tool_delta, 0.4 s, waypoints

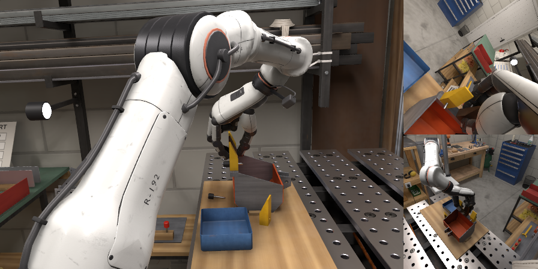R 72 262 854, 2 93 37, -100 0 7, 15, tips 22 47 176, 33 84 178, 9 84 178, -14 57 90, -30 56 81. Base. Camera 1373, -1 24 97, 100 5 0

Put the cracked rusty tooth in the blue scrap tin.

R493501482500500500485t502529489i498487495m499485494r500501493l500502494 B500500500
